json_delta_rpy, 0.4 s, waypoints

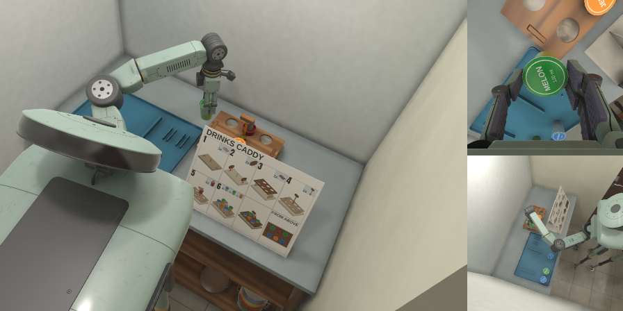R 750 -34 206, -1 0 -100, -86 -50 1, 58. Base. Camera -225 -311 1219, 61 9 -79, 30 -94 13

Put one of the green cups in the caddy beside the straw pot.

{"arm": {"position": {"x": 73.5, "y": -125.9, "z": 20.3}, "rotation": {"roll": 0.0, "pitch": -0.6, "yaw": 0.0}, "grip": 0.47}, "base": {"forward": -0.1, "left": 0.3, "turn_left": 0.0}}
